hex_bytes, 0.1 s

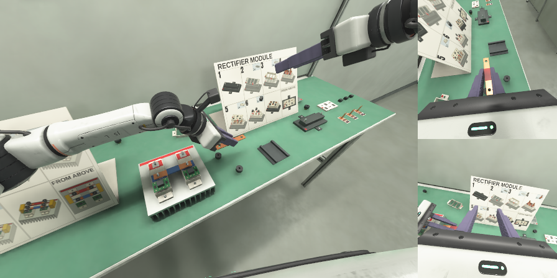R 215 157 417, -38 61 69, 88 0 48, 56. L 75 371 341, 63 71 33, 46 0 -89, 19. Base. Camera 474, 0 73 68, 100 0 0

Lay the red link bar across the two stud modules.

80080080080080080090774C7CB7047E0801816EED800800800
